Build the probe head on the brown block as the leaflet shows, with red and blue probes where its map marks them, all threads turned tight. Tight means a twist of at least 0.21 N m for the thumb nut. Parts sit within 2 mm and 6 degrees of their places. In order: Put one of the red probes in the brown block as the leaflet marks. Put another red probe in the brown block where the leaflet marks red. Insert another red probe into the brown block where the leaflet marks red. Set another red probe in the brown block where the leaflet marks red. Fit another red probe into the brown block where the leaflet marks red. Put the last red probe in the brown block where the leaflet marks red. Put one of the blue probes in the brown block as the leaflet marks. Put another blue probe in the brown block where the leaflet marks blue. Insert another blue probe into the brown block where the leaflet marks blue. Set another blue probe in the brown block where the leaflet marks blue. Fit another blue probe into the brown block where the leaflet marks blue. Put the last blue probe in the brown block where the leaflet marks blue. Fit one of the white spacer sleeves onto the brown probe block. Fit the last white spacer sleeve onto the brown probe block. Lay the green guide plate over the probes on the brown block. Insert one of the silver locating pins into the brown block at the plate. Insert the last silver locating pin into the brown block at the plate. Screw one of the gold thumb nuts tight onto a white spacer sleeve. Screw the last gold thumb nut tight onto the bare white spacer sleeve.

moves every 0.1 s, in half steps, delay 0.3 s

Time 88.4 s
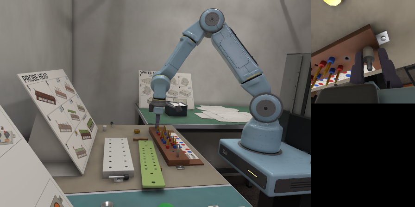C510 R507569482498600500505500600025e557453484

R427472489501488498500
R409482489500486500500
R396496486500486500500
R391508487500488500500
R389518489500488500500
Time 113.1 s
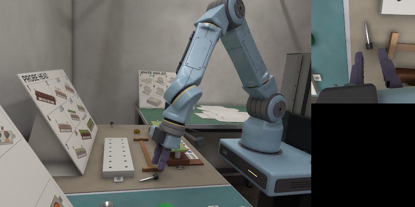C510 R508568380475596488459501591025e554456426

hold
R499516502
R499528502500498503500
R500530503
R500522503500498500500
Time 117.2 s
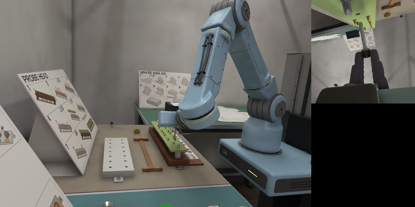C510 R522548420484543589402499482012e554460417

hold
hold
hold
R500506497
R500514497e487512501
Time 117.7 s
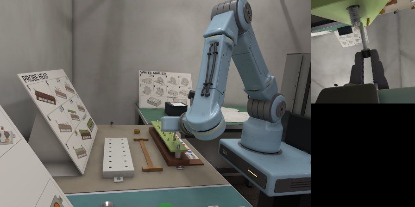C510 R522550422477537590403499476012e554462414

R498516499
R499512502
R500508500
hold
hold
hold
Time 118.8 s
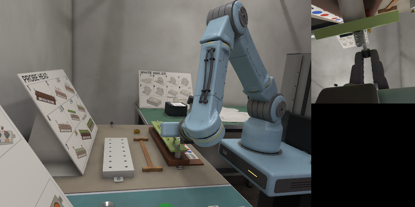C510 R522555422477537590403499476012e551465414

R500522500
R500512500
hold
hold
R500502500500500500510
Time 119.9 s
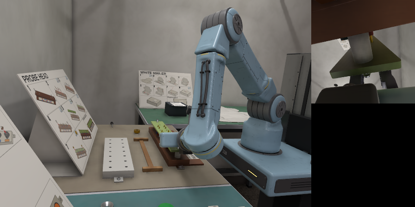C510 R522562422477537590403499476020e547471411

R471470540484500495500
R450482565473500493505
R440496580466500493500e489460611
R435508583460500491500
R431512586458500489500
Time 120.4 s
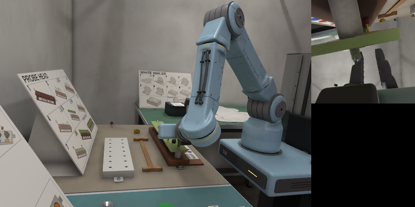C510 R520556426478542588403499476020e549464418

R432514584458500489500
R432514584458500489500
R432514584458498489500
R433514582457498491500e492508610
R431514581457500491500e489520613
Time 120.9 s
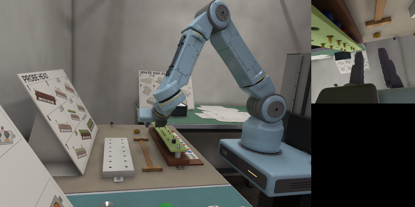C510 R502558448483572567403499476025e547456447

R433514582458500489500e487534614
R432514579458500489500
R433512582458500489500
R433512582458500489500
R432512579458498489500
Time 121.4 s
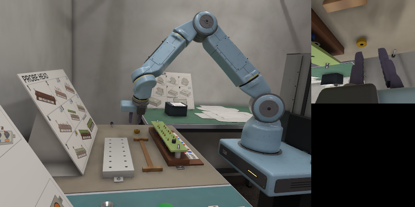C510 R484561470491593535403499476025e545460477

R435512576460498491500
R445512566464500491500
R449510560469500492500
R455512552475500494500
R462514542481498496500
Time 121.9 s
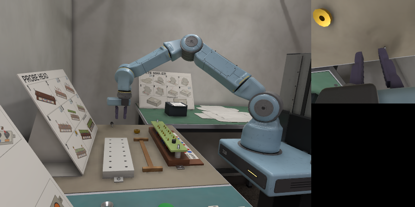C510 R465564492500600497403499475025e540480502

R466514540484498495500
R477516525490500497500
R489518509
R499510502
hold
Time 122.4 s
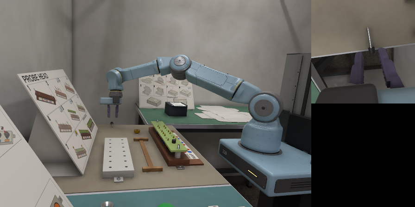C510 R454567506506596474403499475025e530503507

R500500500
hold
hold
R498512499501500498500
R497524500
R496530499
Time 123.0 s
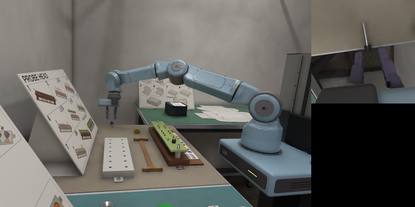C510 R453570507506596473403499475025e529507507

R497524500
R498516499
hold
hold
R500498500500500500475
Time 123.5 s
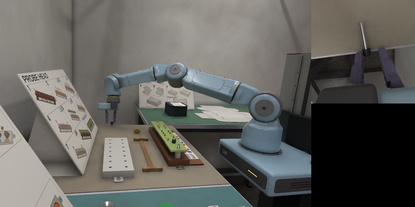C510 R452575507507596473403500475025e527510506

hold
hold
hold
hold
hold
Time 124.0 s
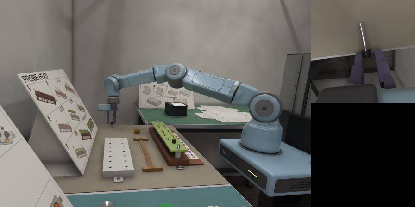C510 R452576507507596473403500475014e527511506

hold
hold
R500484500
R500466500
R508462496509510501500
R516468492518524503500e532428513
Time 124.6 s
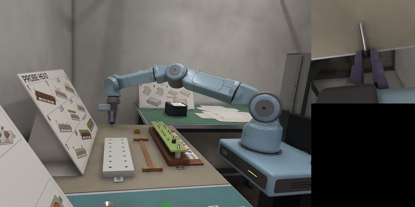C510 R452576507507596473403500475012e527511506

R525470489526534504500e539414508
R531472485532542503500
R537474480534544500500
R542476479535544496500
R546476477535546493500
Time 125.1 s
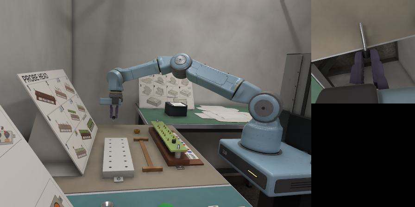C510 R455567506502599484400500491012e533496507

R549478474534546490500
R552478473534546487500
R554478470533546485500
R554478470530544482500
R555478468530544480500
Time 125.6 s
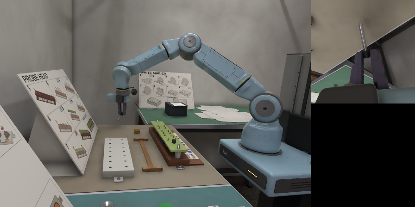C510 R467561500505599515405500532012e538476494

R556478467528546476500e486498451
R557478465526546474500e483504458
R557480465523546472500
R557478462522546469500
R554480463518546469500
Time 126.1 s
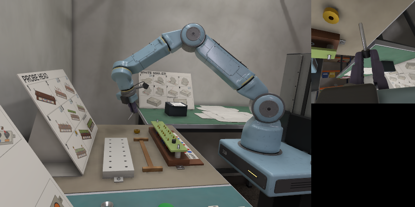C510 R482555491532588534427499569012e537470478

R553484462515546466500
R550486462510546465500
R545490461509546464500
R543494465506546465500
R537500465503546465500
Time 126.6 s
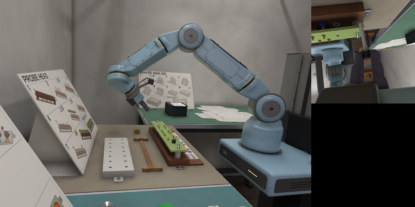C510 R498549482567568528462499593012e533472469

R531502471500540470500
R521506478499530477500
R512508487499516487500
R504510495499506494500
R500506500
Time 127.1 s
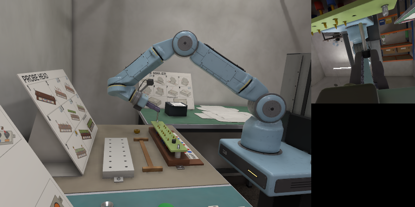C510 R509548473590543498502500600012e528479468

hold
hold
R500508500
R500514500
R499516502
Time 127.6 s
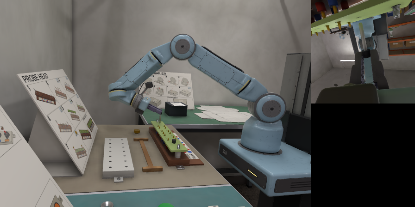C510 R510550471593537491509500600012e527481470

R499514502
hold
hold
hold
hold
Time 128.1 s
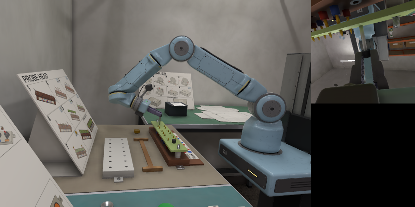C510 R510553472593537491509500600012e526483470

R500512500
R500526500
R498532499
R498528499
R500526500
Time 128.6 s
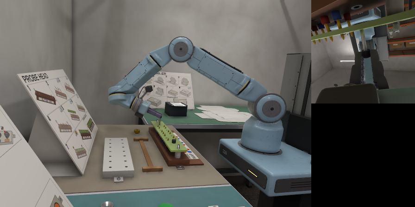C510 R510555472593537491509500600012e526483470

R500522500
R500514500
hold
hold
R500500500499500502510
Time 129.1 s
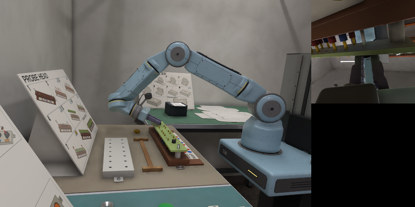C510 R510562472593537491509500600012e523488470

R500500500499500502508
R500500500500500500500
hold
R500498500
R500482497
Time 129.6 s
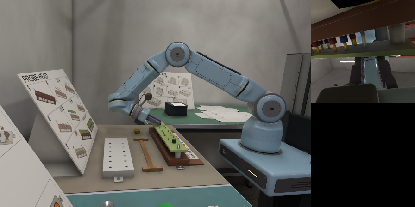C510 R510562472592537491510500600020e523488470

R500468497499498502500
R494470501500490510500
R491482506500478520500e519466491
R487492508499468529500
R483498510497462535500
R477506511495458538500
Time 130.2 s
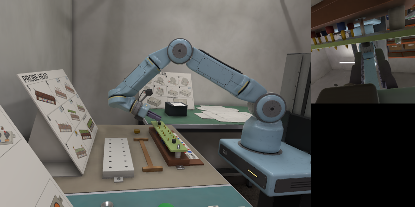C510 R510557472591540494506500600020e525484469

R477510511493458537518
R475512511490458537500
R473514510486458537500
R472516512481458536500
R471516509480458535500
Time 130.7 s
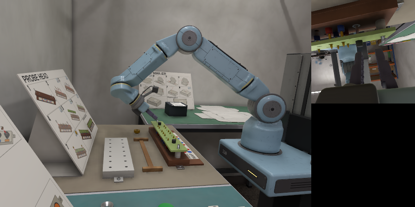C510 R505557474571567522471500596022e532473465

R471518506477458532500
R471518506475458531500
R472518504473458527500
R473516503471458526500
R476516502468458524500
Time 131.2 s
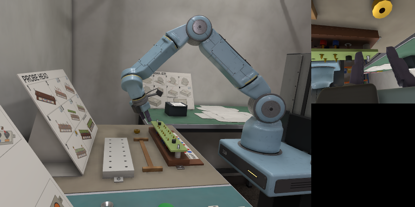C510 R497562476535589529436500577038e541463469

R479516502468460521500
R482516501471464516500
R484518501477472511500
R490518500486484505500
R497518500
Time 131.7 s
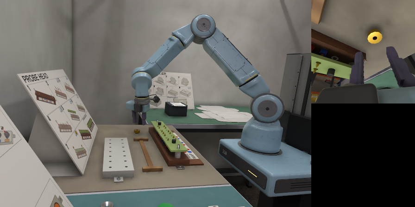C510 R490566477505599510411499546038e547460482

R500510500
R500504500
hold
hold
R499514502500502500500
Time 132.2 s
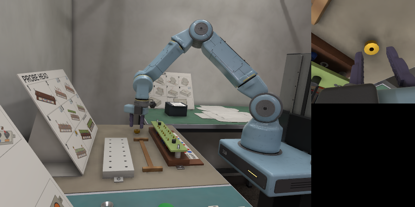C510 R488570477499600500406499534038e547463490

R498526503e489516512
R499526502e486518512
R500520503e491512506
R500512500e494506501
Re497502500
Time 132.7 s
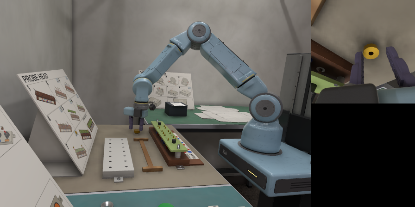C510 R488574478499600500406499535038e546465491

hold
R500500500500500500462
hold
hold
hold
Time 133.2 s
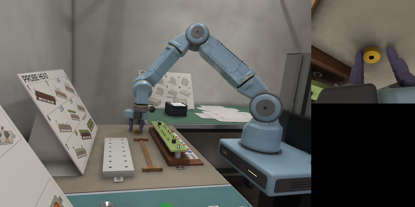C510 R488576478499600500406499535038e544467492

hold
hold
hold
hold
R500492500
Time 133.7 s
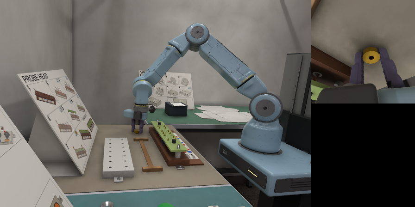C510 R488576478499600500406499535026e544467492

R502482501500496500500
R509470504500478500500
R520460510500456500500
R533450516498434499500
R540446519498420499500
R546454521500414500500
R550464524500412500500
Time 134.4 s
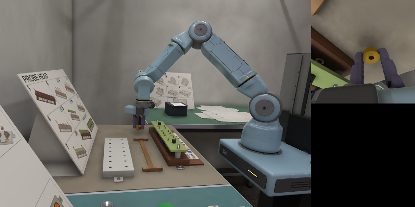C510 R490570479499600500402499518026e549463493

R548476522500412500500
R546484521500414500500
R537492517500428500500
R529498514498444499500
R517502507498468499500
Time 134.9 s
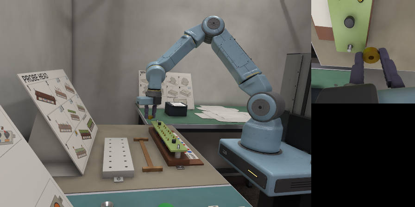C510 R502559485499600500418499442026e564456501

R506504502
R500504500500498500500
hold
hold
hold
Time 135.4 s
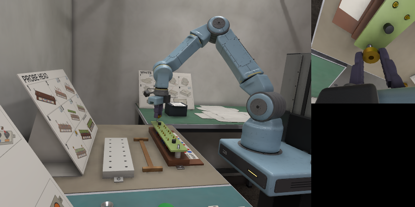C510 R509558487500600499449499414026e569455506

R497502500
R496506502
R498510503
R499510502
R500512500
R500516500
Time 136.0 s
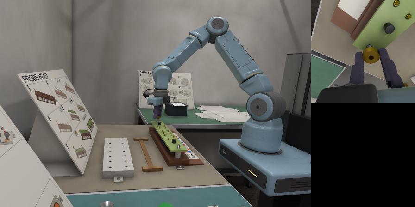C510 R508559488500600499450499414026e569456506

hold
hold
hold
R501506498
R501498498
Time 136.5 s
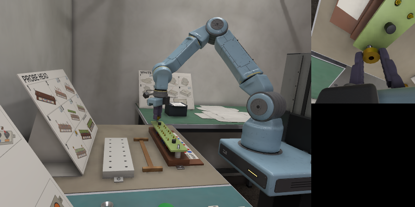C510 R508560488499600499450499414026e568456507

hold
R500500500
R502502501
R502502501
R500502503
R499502502
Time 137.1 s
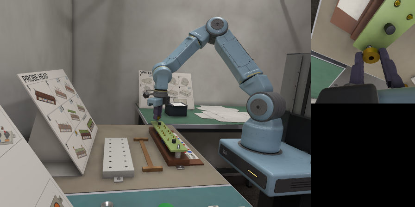C510 R508560488500600499450499414026e568456506

R498502499
R497504498
R498504499
R500504500
R500504500
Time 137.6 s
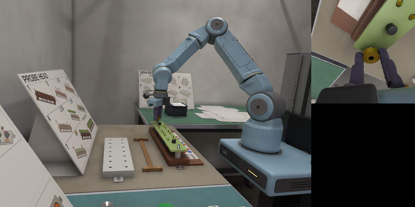C510 R508560488500600499450499414026e568456506

hold
hold
R502500497500544500500e500496490
R507500493500588500500
R507500490502604501500
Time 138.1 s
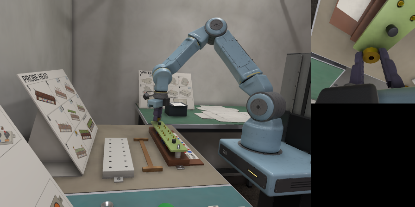C510 R508561488500600499450499414026e567457507

R505502489502606501500
R502502487500606500500
R501500486500608500500
R498500486500610500500
R495500486500610500500
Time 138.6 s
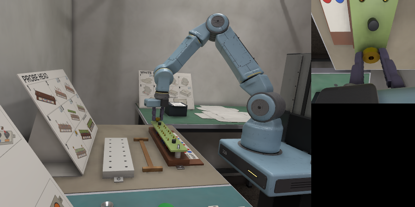C510 R510562486499600500405499468026e567453499

R492500487500614500500
R489500487500614500500
R487500491500612500500e486498465
R486500492500614500500e485500467
R485500497501614498500e483500465
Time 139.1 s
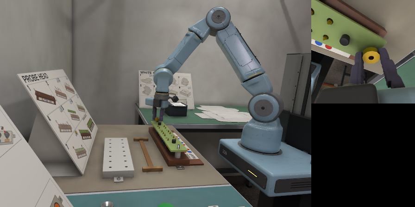C510 R509562483499600500425499566026e564450487

R486500499501614498500
R486500502500612500500
R486500505500614500500
R487500508501616498500
R490500510503612500500
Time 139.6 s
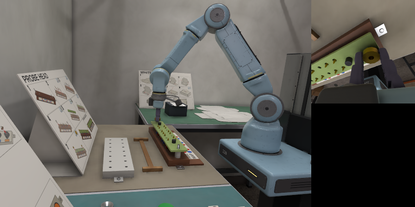C510 R506562482500600500521500598026e560449478

R492500511503612500500
R496500512501612498500
R499500512501614498500
R501500513501616498500
R505500511501612498500e492504474
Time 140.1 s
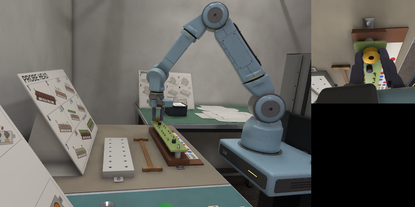C510 R504562484500600500596500528026e556450469

R507500510501614498500
R509500509500614500500
R510498507500614500500
R512498504501614498500
R512498501501614498500
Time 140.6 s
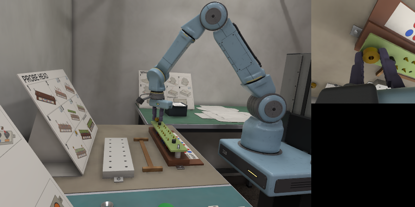C510 R504562487500600500571500429026e553451461

R511498498500614500500
R511498495500612500500
R508498496500596500500e494510461
R505498496500566500511e495510469
R502498497500536500500
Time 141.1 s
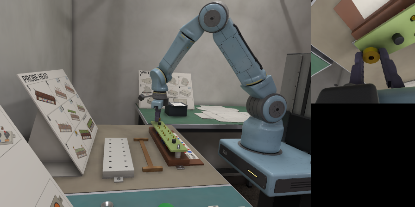C510 R508562488500600499472499404026e550454449

hold
R500500497500502500500
hold
hold
R502500504500482500500
